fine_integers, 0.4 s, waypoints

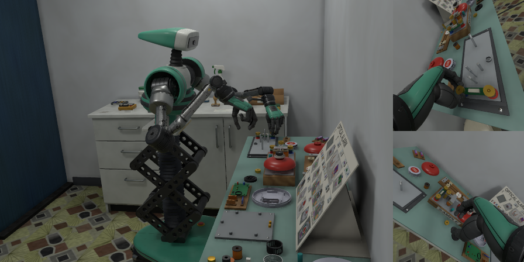R 430 -355 193, 0 0 -100, 100 8 0, 29, tips 15 25 124, 24 69 125, 7 70 126, -10 40 66, -22 39 59. L 519 59 45, 0 1 -100, -49 87 1, 17, tips 16 -31 124, 24 -63 126, 6 -64 125, -10 -41 60, -21 -41 54. Base. Camera 647 -1959 648, -25 93 -28, 97 24 -7
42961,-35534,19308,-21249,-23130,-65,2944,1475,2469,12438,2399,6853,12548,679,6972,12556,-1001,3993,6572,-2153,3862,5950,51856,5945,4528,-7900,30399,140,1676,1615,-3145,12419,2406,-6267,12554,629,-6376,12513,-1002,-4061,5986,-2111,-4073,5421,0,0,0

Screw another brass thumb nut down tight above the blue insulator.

42945,-35547,19235,-21165,-23176,-30,2891,1435,2450,12452,2392,6832,12467,664,7102,12580,-1014,4079,6503,-2137,3903,5906,51950,5963,4612,5688,30828,6,203,1537,-3833,12225,2269,-5792,12457,627,-5985,12404,-1002,-4161,5686,-2149,-4059,5210,1,-31,-1
